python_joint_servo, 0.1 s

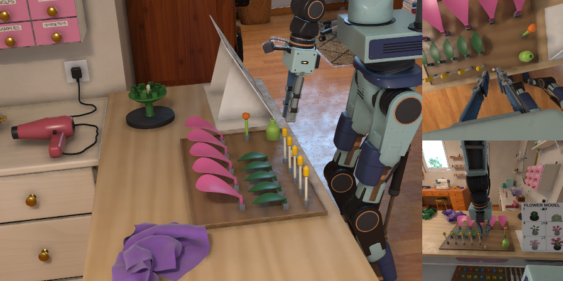R joints -75 36 -31 125 33 19 16, 341 289 919, 18 0 -98, 5 -100 1, 22. Torso joints 440. Base. Camera 650 1708 1527, -6 -90 -42, -99 10 -7
arm.servo_j([-1.301, 0.631, -0.542, 2.178, 0.570, 0.333, 0.280])
arm.gripper.move(0.022)
torso.move(0.440)
base.move(0.000, 0.000, 0.000)

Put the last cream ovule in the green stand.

arm.servo_j([-1.272, 0.659, -0.508, 2.172, 0.597, 0.306, 0.258])
torso.move(0.439)
